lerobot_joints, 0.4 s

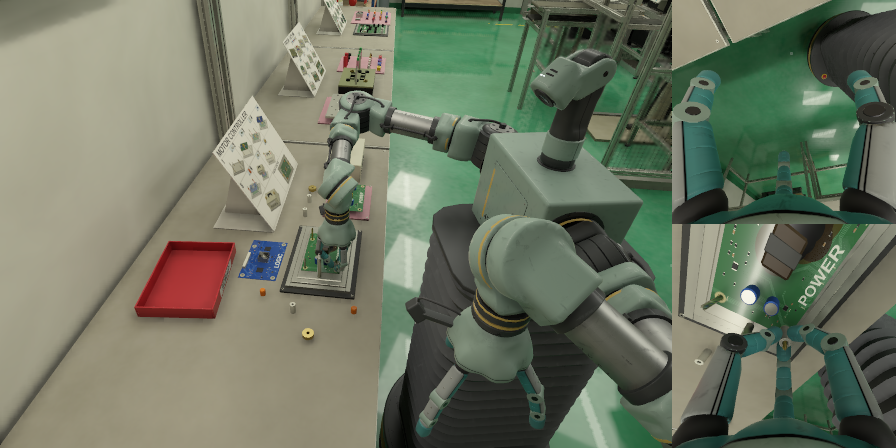R joints 95 34 -107 115 -119 90 66, 434 -133 56, 0 0 -100, -98 19 0, 8, tips 0 -11 146, 11 6 146, -11 6 146. L joints 148 77 -113 122 -119 147 -101, 299 397 311, 0 0 -100, 0 -100 0, 142, tips 0 82 147, 71 -41 147, -71 -41 147. Torso joints 358. Base. Camera 504 694 823, -7 -79 -61, -100 7 1
{"right_j1.pos": 95.4, "right_j2.pos": 33.7, "right_j3.pos": -106.8, "right_j4.pos": 115.5, "right_j5.pos": -118.9, "right_j6.pos": 90.2, "right_j7.pos": 65.8, "right_grip.pos": 5, "right_thumb_x.pos": 0.0, "right_thumb_y.pos": -10.8, "right_thumb_z.pos": 145.9, "right_index_x.pos": 11.0, "right_index_y.pos": 6.3, "right_index_z.pos": 145.8, "right_middle_x.pos": -10.5, "right_middle_y.pos": 5.6, "right_middle_z.pos": 145.7, "left_j1.pos": 148.4, "left_j2.pos": 76.9, "left_j3.pos": -112.6, "left_j4.pos": 121.7, "left_j5.pos": -119.4, "left_j6.pos": 146.9, "left_j7.pos": -101.1, "left_grip.pos": 100, "left_thumb_x.pos": 0.0, "left_thumb_y.pos": 82.0, "left_thumb_z.pos": 146.6, "left_index_x.pos": 71.1, "left_index_y.pos": -41.0, "left_index_z.pos": 146.5, "left_middle_x.pos": -71.1, "left_middle_y.pos": -41.1, "left_middle_z.pos": 146.5, "t1.pos": 357.8, "forward.pos": 0.0, "left.pos": 0.0, "turn_left.pos": 0.0}

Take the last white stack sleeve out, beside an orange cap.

{"right_j1.pos": 99.9, "right_j2.pos": 34.2, "right_j3.pos": -104.7, "right_j4.pos": 116.3, "right_j5.pos": -115.0, "right_j6.pos": 93.6, "right_j7.pos": 63.7, "right_grip.pos": 0, "right_thumb_x.pos": 0.0, "right_thumb_y.pos": -1.7, "right_thumb_z.pos": 141.9, "right_index_x.pos": 0.0, "right_index_y.pos": -0.7, "right_index_z.pos": 139.8, "right_middle_x.pos": 0.4, "right_middle_y.pos": 0.5, "right_middle_z.pos": 139.7, "left_j1.pos": 148.5, "left_j2.pos": 76.9, "left_j3.pos": -112.6, "left_j4.pos": 121.7, "left_j5.pos": -119.4, "left_j6.pos": 146.9, "left_j7.pos": -101.1, "left_grip.pos": 100, "left_thumb_x.pos": 0.0, "left_thumb_y.pos": 82.0, "left_thumb_z.pos": 146.6, "left_index_x.pos": 71.1, "left_index_y.pos": -41.0, "left_index_z.pos": 146.5, "left_middle_x.pos": -71.1, "left_middle_y.pos": -41.1, "left_middle_z.pos": 146.5, "t1.pos": 357.8, "forward.pos": 0.0, "left.pos": 0.0, "turn_left.pos": 0.0}
